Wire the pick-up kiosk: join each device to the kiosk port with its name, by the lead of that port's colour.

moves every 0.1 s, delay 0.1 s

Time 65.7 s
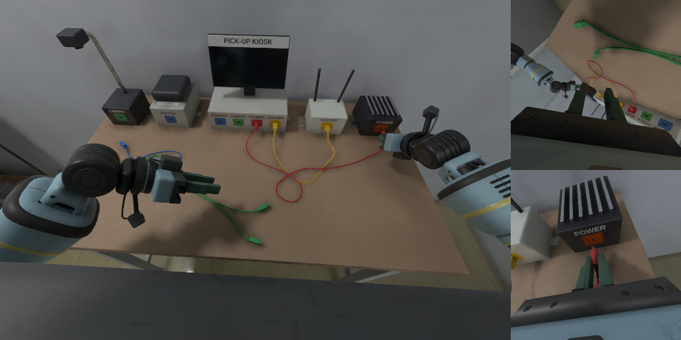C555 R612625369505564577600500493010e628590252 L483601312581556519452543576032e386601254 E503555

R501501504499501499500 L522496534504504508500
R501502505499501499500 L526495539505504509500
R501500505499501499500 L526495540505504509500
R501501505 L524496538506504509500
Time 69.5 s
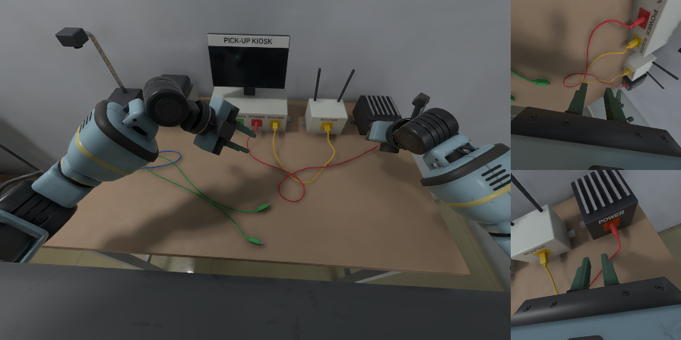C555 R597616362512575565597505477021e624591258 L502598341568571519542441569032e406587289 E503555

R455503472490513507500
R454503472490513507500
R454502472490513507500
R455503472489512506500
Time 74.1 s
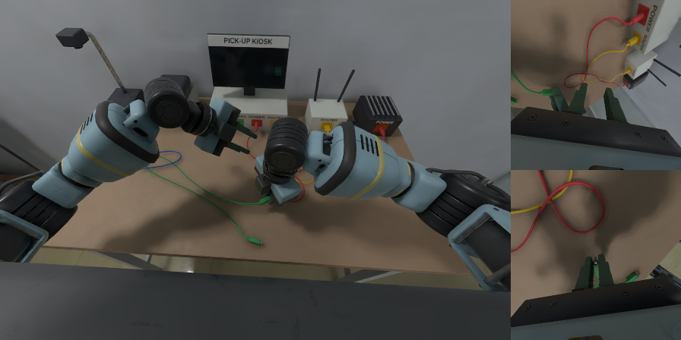C555 R515624315493600502547505412011e591582289 L503598341568571520544440567032e406587289 E503555

R507490515506493515500 L508499491511511503500
R508491514506493516500 L509500489512513503500
R508490514507493516500 L509501489512514504500
R508490514507494516500 L510500489513513504500
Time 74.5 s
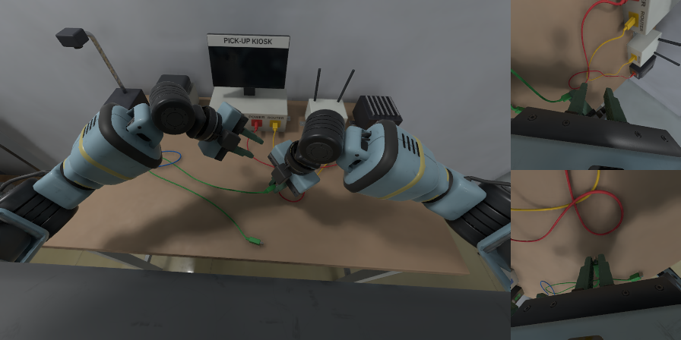C555 R519619321471595510552524418011e603582284 L506598337568571520556433548032e407587290 E503555

R507490514507494517500 L510500489513513504500
R507490514507493517500 L509500490512513503500
R508489514507493516500 L509500490512514503500
R508489513506494515500 L510499489512514504500
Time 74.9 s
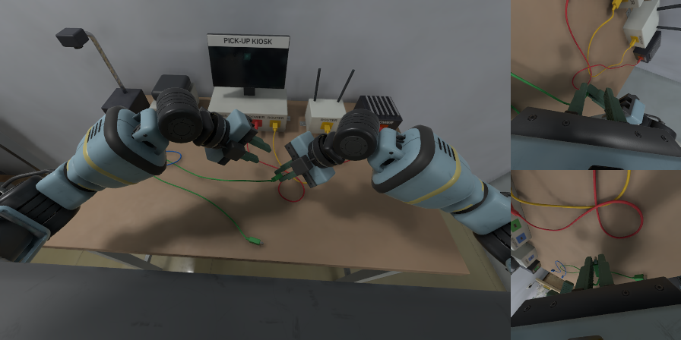C555 R522614328445582516551548429011e613584276 L511598332568571520568429519032e408586291 E503555

R507490512506494514500 L510500489512513504500
R506492510505495512500 L509500490512512503500
R505495508503497509500 L507500491510511503500
R502497504502498505500 L505500494507508502500
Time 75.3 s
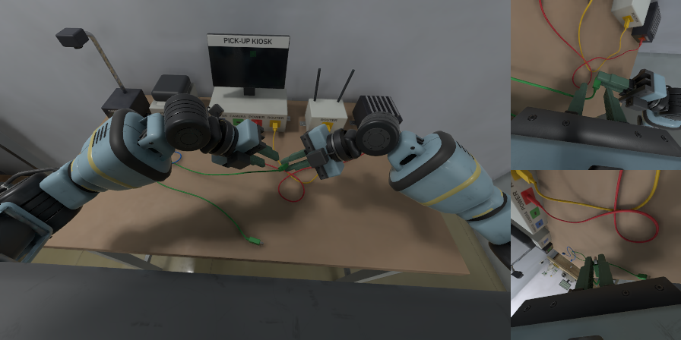C555 R526610332429568517545563437011e618586270 L515598327568571519573432492032e409585292 E503555

R501498502 L504500496505505501500
L502500498503503501500
hold
L500500500
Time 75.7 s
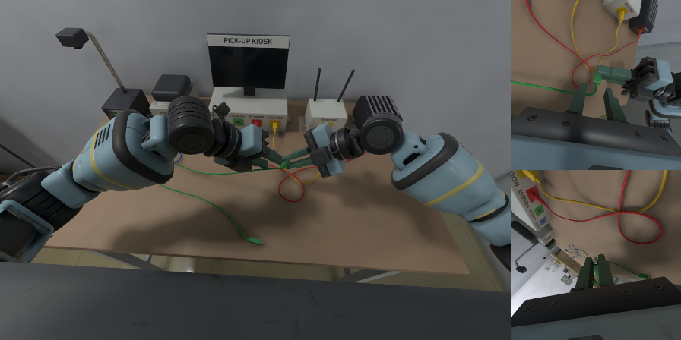C555 R526609333427566517544565439011e619586269 L516598326568571519574435482032e410585293 E503555

hold
R500500500500500501500
hold
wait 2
L503503501500500500492
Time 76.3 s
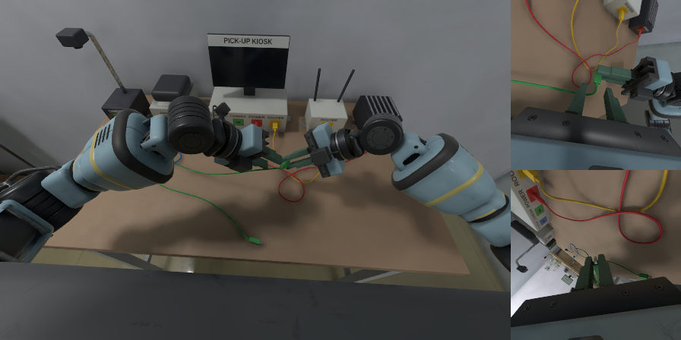C555 R526609333426565517544566439011e619587269 L516598326568571519574435483032e410585293 E503555

L506505502
L510508503500500499500
L513511503
L512512503
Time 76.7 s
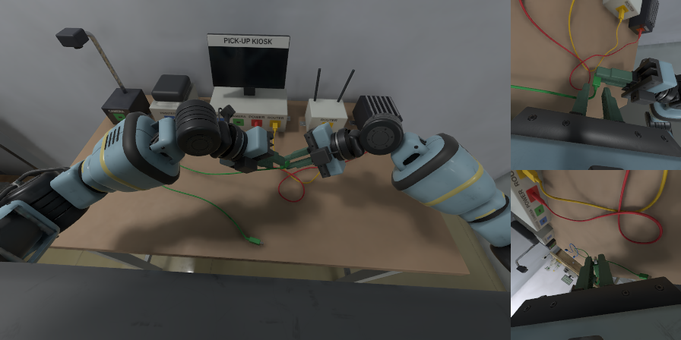C555 R526609333426565517544566439011e619587268 L519601327568570519573434483024e412586293 E503555

L511510503
L508508503
L506506502
L504504501
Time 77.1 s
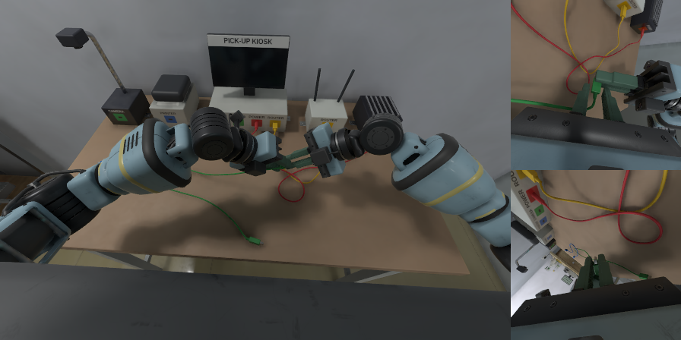C555 R526609333426565517544566439011e619587268 L524605328568570519573434483024e416588293 E503555

hold
hold
L500500500500500500476
hold
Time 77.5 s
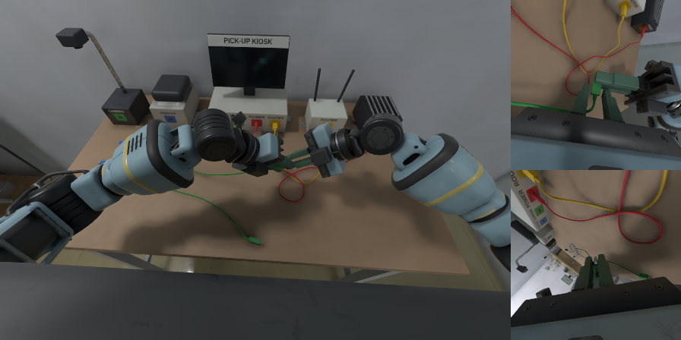C555 R526609333426565517544566439011e619587269 L524605328568570519573434483023e417588293 E503555

hold
L500500500
hold
hold
R500500500500500500511
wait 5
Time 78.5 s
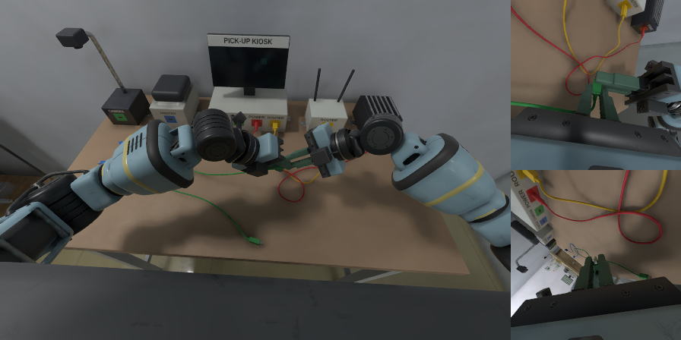C555 R526609333426565517544566439014e619587268 L524605328568570519573434483015e417588293 E503555

hold
hold
R502498499500500500522
R506495498
R510491498 L499500501501499500500
